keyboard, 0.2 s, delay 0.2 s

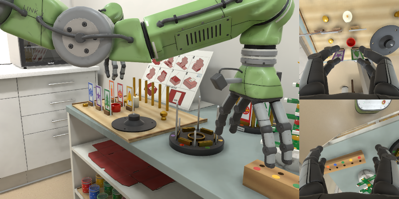R 194 205 472, 0 100 0, -33 0 94, 126, tips 18 -74 147, 18 74 147, -18 74 147, -18 -74 147. L -149 186 1128, 0 100 0, 48 0 -87, 47, tips 18 31 146, 18 -31 146, -18 -31 146, -18 31 146. Base. Camera 353, 0 25 97, 100 -1 0

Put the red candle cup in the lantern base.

L> f24 s5 x1
